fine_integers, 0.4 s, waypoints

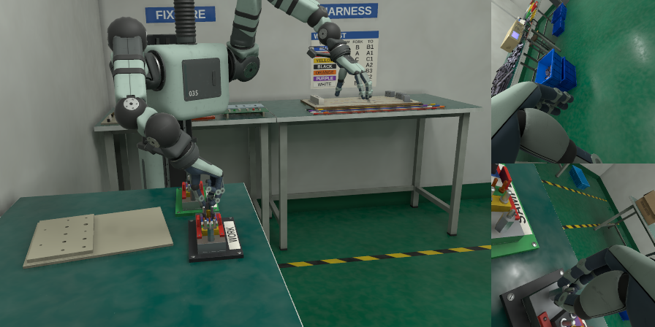R 526 -289 61, 0 -1 -100, 16 99 -1, 4, tips 12 30 105, 20 47 106, 5 47 105, -9 36 47. L 481 289 236, 0 0 -100, -100 0 0, 81, tips 13 10 103, 18 -89 104, 3 -89 105, -11 -90 102. Base. Camera 1299 -836 416, -73 63 -27, 66 75 -3
52643,-28897,6061,-2493,-31294,94,423,1215,3001,10459,1996,4673,10562,461,4696,10487,-881,3576,4689,48102,28896,23572,22213,-22209,-19,8060,1262,1029,10332,1774,-8900,10427,337,-8949,10526,-1055,-9013,10209,0,0,0

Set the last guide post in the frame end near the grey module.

52599,-28854,6022,-14758,-27735,60,0,1316,4601,9859,1796,3773,10262,461,4097,10187,-879,3579,4681,48125,28903,23557,22212,-22209,-4,8060,1262,1029,10332,1774,-8899,10427,337,-8949,10526,-1055,-9013,10209,1,-3,-1
